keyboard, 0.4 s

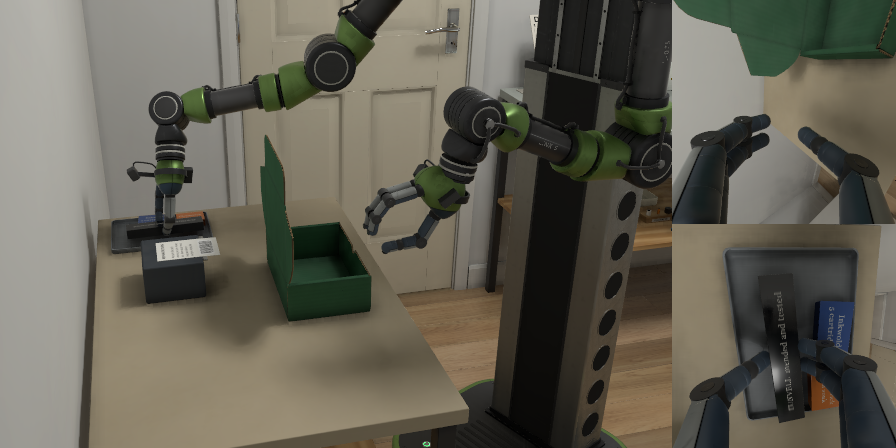R -361 718 1536, -17 98 9, -27 -14 95, 28, tips 0 -22 145, 12 23 146, -12 23 146. L 74 551 1136, -79 58 -20, 56 82 14, 30, tips 0 24 145, 12 -23 146, -12 -23 146. Base. Camera 754, 0 42 91, 100 0 0

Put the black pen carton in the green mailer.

R> d80 r21 w17 i5 q14 j5 x15
